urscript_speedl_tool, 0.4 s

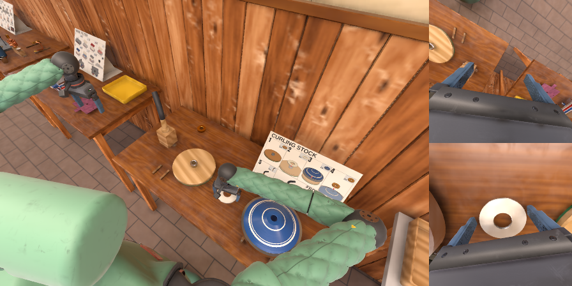R 53 989 490, 0 100 0, -93 0 37, 110. L -563 615 738, 0 100 0, -93 0 37, 110. Base. Camera 1015, -1 76 65, 100 1 0

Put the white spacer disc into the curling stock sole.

speedl(in_tool([0.000, 0.000, 0.025, 0.00, 0.00, 0.00]), a=5) # right
rq_move(0) # right
speedl(in_tool([0.000, 0.000, 0.000, 0.00, 0.00, 0.00]), a=5) # left
rq_move(0) # left
set_base([0.000, 0.000, 0.000])
